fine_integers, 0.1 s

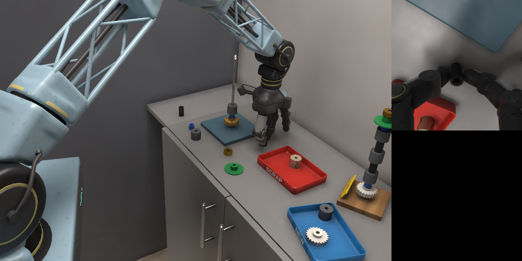R 700 497 833, 1 0 -100, 70 71 1, 16, tips 0 -21 176, 30 94 176, 0 18 178, -30 95 177. Camera 276 -498 1514, 17 83 -53, 98 -20 1
70005,49674,83325,11874,29009,122,1553,0,-2063,17568,3034,9415,17595,0,1819,17806,-3034,9452,17654

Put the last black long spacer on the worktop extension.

69937,49641,84793,11871,29009,123,2361,0,-2663,17568,3034,10115,17295,0,2419,17806,-3034,10152,17354
